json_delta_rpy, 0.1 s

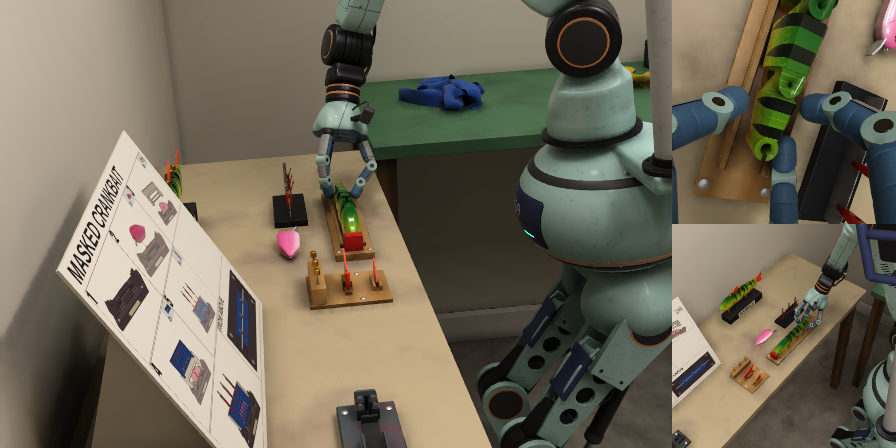R 393 -7 883, 17 47 -87, 98 -13 12, 33, tips 0 -33 147, 18 10 148, -17 10 147. Base. Camera 478 1419 1398, -5 -93 -38, -100 8 -6

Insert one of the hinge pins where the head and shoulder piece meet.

{"arm": {"position": {"x": 0.0, "y": 0.0, "z": 1.0}, "grip": 0.25, "index": {"index_x": -0.2, "index_y": -0.1, "index_z": -1.0}, "middle": {"middle_x": 0.6, "middle_y": 0.4, "middle_z": -1.0}}}
